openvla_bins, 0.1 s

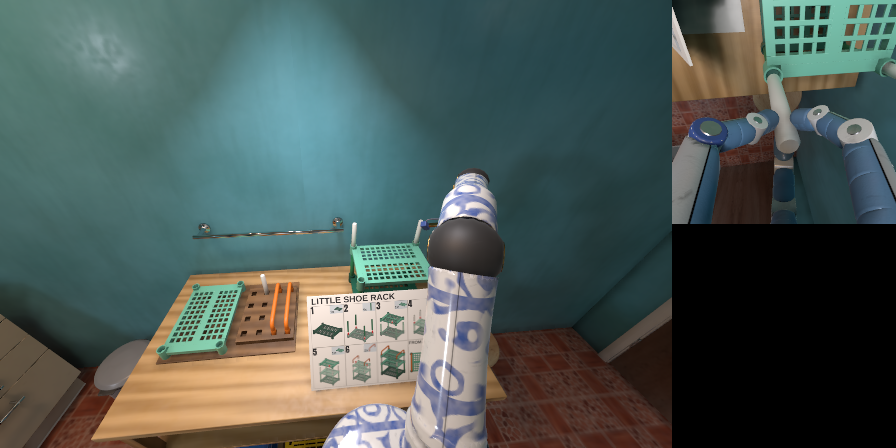R 356 81 733, 6 73 68, 44 -63 64, 12, tips 0 -14 145, 13 7 146, -12 7 146. Base. Camera 826, 0 -83 -56

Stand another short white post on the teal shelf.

128 130 130 128 128 128 25 128 128 128 128 128 128 128 128 128 128 128 128
